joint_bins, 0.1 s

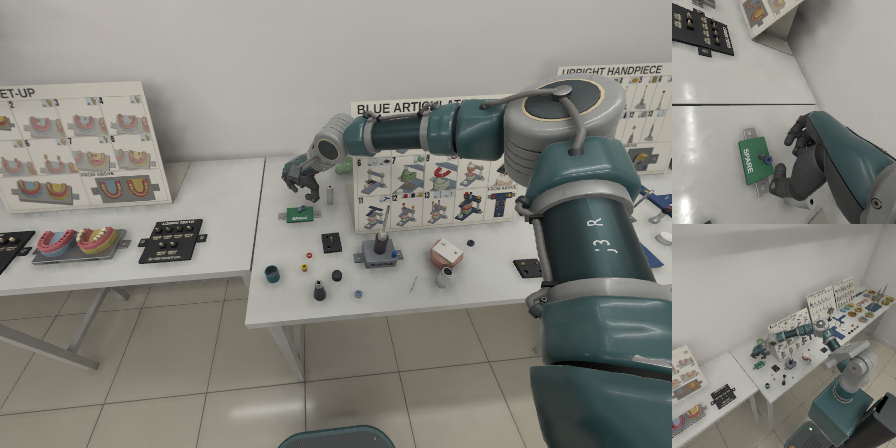R joints 102 23 -119 81 98 -32 11, 642 28 53, 0 0 -100, 70 71 0, 17, tips 17 23 107, 18 67 107, 6 43 74, -10 41 66, -22 39 59. Torso joints 562. Base. Head -6 49. Camera 132 -10 520, 65 -6 -75, -10 -100 0

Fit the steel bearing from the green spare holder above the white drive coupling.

127 127 126 127 127 131 129 41 128 127 129 128 127 128 128 128 128 128 128 128 128 128 128 128 128 128 128 128 128
